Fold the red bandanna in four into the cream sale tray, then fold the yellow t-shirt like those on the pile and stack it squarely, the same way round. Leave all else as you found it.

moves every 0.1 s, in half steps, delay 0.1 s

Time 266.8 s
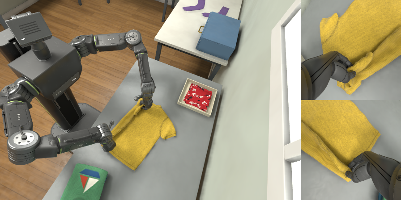C557 R462741332453582533567558453001t514535603i518548605m504548605r490543602l476545592e403661298 L509740394453582533433443547003t514465602i517450604m504450604r489453602l477452592e491665459

hold
R502500499t500508497i499494498m500498499r500501500l500501500 L501500497t500494498i500505499m500502500l499499500
R505502496t499502499i499497499m500500499r500504500l500504500 L507502495t499501500i500501500m500500501r500497500l499496500
R508504494t498490501i499507500m500508500r499512500l500511500 L508502494t499513502i501492501m500492501r500489500l500491500
R508504492t498484501i500512500m500513500r500514500l500513500 L508504494t499519502i501486501m500487501r500484500l500487501
R505502496t498482501i500514500m500512501l501514500 L505502496t499520501i501486500m500488500
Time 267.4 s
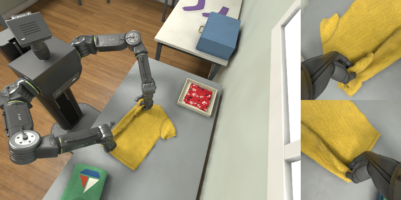C557 R463742331453582533567558453008t513531603i518551605m504552604r489550602l476551592e404661299 L510740393453582533433443547012t513471603i517447605m504446605r489447602l477446592e492665458

R503500497t499489501i500508500r500509500l500508500 L503500497t500511501i500492500l500491500
R508500494t500496500m500502500r500505500l500505500 L506498493t500504500i500498500
R515498489l500502500 L515498489
R521498484 L521500484
R523500483 L523500483
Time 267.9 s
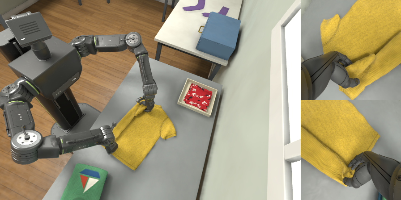C557 R465742330453582533567558453031t512517604i518561605m504561605r490561602l476562592e405662299 L512741392453582533433443547037t513485604i518436605m504436605r489437602l477435592e492666456

R523500483 L523498483500500500500
R523500483 L523498483
R523498483 L523498483
R523498483 L523498483
R523498483497500497500 L521498484499500498500
